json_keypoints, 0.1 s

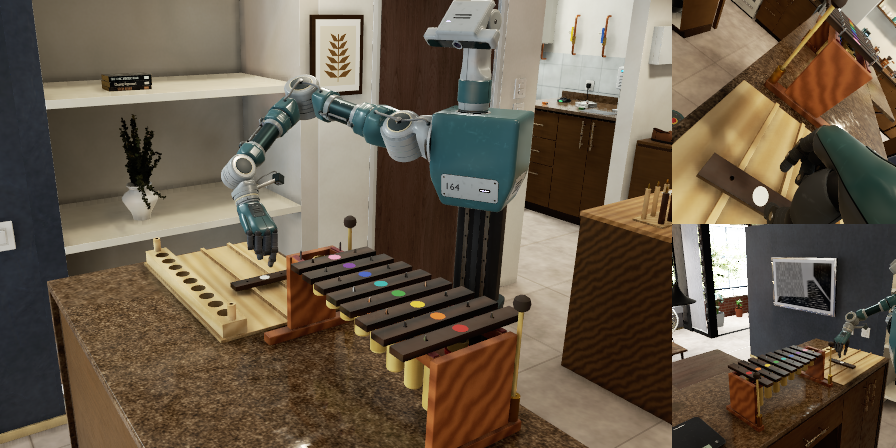R 309 -418 82, 0 0 -100, 48 88 0, 23, tips 15 20 124, 15 73 125, 6 43 74, -10 40 66, -22 39 59. Base. Camera 1519 431 663, -83 -45 -32, -48 88 1
{"arm": {"points": [308.5, -418.1, 201.9, 298.8, -436.9, 81.8, 319.4, -399.1, 82.0], "thumb": [14.6, 20.2, 124.3], "index": [15.4, 73.2, 125.3], "middle": [6.3, 43.2, 73.9], "ring": [-10.3, 40.4, 65.8], "little": [-21.7, 38.7, 59.2]}, "base": [0.0, 0.0, 0.000]}

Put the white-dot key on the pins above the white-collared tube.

{"arm": {"points": [308.4, -419.5, 178.2, 298.7, -438.9, 58.3, 319.2, -401.1, 58.2], "thumb": [14.7, 20.0, 124.3], "index": [15.4, 73.1, 125.3], "middle": [6.2, 42.9, 73.4], "little": [-20.6, 39.0, 59.4]}}
